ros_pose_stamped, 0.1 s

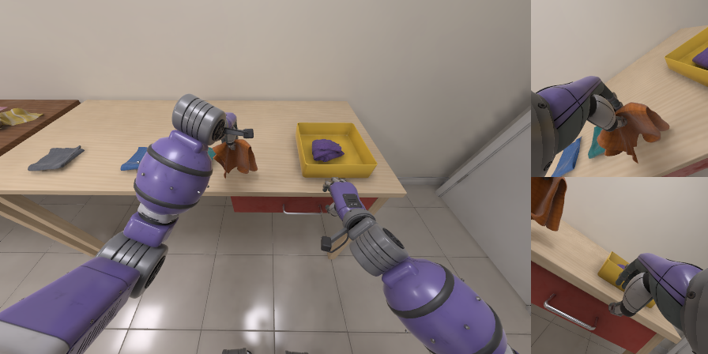R 481 -188 852, 53 0 -85, 85 0 53, 39, tips 15 20 124, 21 73 125, 4 74 125, -12 75 122. L 602 99 963, 24 0 -97, -97 0 -24, 3, tips 15 -38 124, 21 -55 126, 4 -55 125, -13 -50 122. Base. Head 0 48. Camera 172 0 1291, 67 0 -74, 0 -100 0
right_pose: {position: {x: 0.4812, y: -0.1876, z: 0.8524}, orientation: {x: 0.681, y: 0.679, z: 0.193, w: 0.193}}
right_gripper: {position: 0.0387}
right_thumb: {thumb_x: 0.0152, thumb_y: 0.0200, thumb_z: 0.1243}
right_index: {index_x: 0.0210, index_y: 0.0735, index_z: 0.1253}
right_middle: {middle_x: 0.0039, middle_y: 0.0741, middle_z: 0.1253}
right_ring: {ring_x: -0.0124, ring_y: 0.0749, ring_z: 0.1216}
left_pose: {position: {x: 0.6015, y: 0.0985, z: 0.9632}, orientation: {x: -0.701, y: 0.703, z: -0.088, w: 0.085}}
left_gripper: {position: 0.0028}
left_thumb: {thumb_x: 0.0151, thumb_y: -0.0375, thumb_z: 0.1244}
left_index: {index_x: 0.0213, index_y: -0.0552, index_z: 0.1257}
left_middle: {middle_x: 0.0038, middle_y: -0.0554, middle_z: 0.1251}
left_ring: {ring_x: -0.0127, ring_y: -0.0498, ring_z: 0.1218}
base: {forward: 0.0000, left: 0.0000, turn_left: 0.000}
head: {pan: 0.002, tilt: 0.837}

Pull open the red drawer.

right_pose: {position: {x: 0.4785, y: -0.1700, z: 0.8214}, orientation: {x: 0.674, y: 0.672, z: 0.217, w: 0.217}}
right_gripper: {position: 0.0386}
right_thumb: {thumb_x: 0.0148, thumb_y: 0.0203, thumb_z: 0.1243}
right_index: {index_x: 0.0211, index_y: 0.0736, index_z: 0.1253}
right_middle: {middle_x: 0.0039, middle_y: 0.0732, middle_z: 0.1253}
right_ring: {ring_x: -0.0124, ring_y: 0.0741, ring_z: 0.1216}
left_gripper: {position: 0.0008}
left_thumb: {thumb_x: 0.0152, thumb_y: -0.0397, thumb_z: 0.1238}
left_index: {index_x: 0.0211, index_y: -0.0537, index_z: 0.1249}
left_middle: {middle_x: 0.0039, middle_y: -0.0546, middle_z: 0.1248}
left_ring: {ring_x: -0.0120, ring_y: -0.0502, ring_z: 0.1212}
base: {forward: 0.0002, left: 0.0000, turn_left: 0.000}
